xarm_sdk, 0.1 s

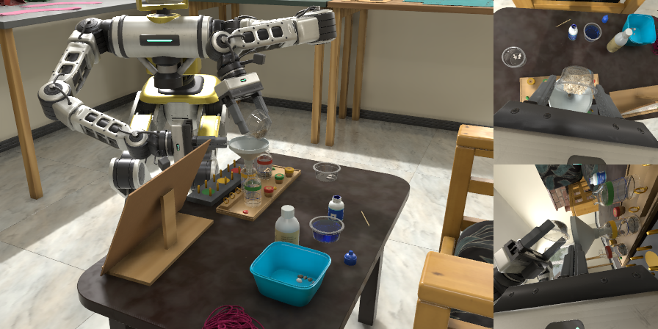R 437 216 141, -3 100 3, -2 3 -100, 0. L 449 299 193, 34 43 -84, 78 -62 0, 72. Base. Camera 1608 360 586, -92 -7 -39, -7 100 -1
right.set_servo_cartesian([436.9, 216.5, 140.6, -88.5, 1.1, 1.8])
right.set_gripper_position(3)
left.set_servo_cartesian([448.7, 299.4, 192.6, 179.8, -33.3, 51.6])
left.set_gripper_position(556)
base.move(0.0, 0.0, 0.0)

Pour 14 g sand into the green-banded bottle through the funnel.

right.set_servo_cartesian([436.9, 216.7, 141.0, -88.4, 1.1, 1.8])
right.set_gripper_position(2)
left.set_servo_cartesian([451.4, 302.7, 192.3, 179.6, -25.4, 51.7])
left.set_gripper_position(521)
